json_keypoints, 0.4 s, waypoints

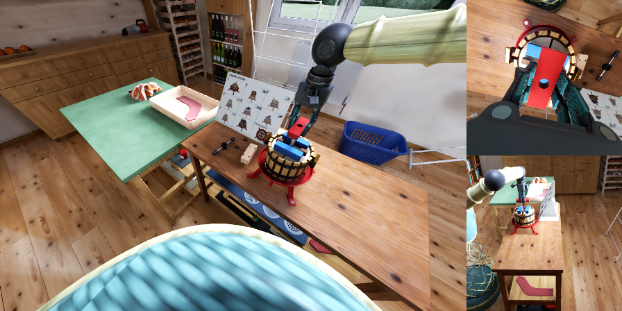R 612 40 1044, 0 1 -100, 19 98 1, 38. Camera 120 37 1374, 59 32 -74, 47 -88 0
{"arm": {"points": [612.1, 38.1, 1164.3, 606.4, 11.2, 1044.0, 617.5, 67.8, 1044.6]}}

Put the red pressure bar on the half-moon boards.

{"arm": {"points": [611.2, 38.2, 1140.0, 606.4, 15.4, 1019.7, 615.9, 63.7, 1020.3]}}
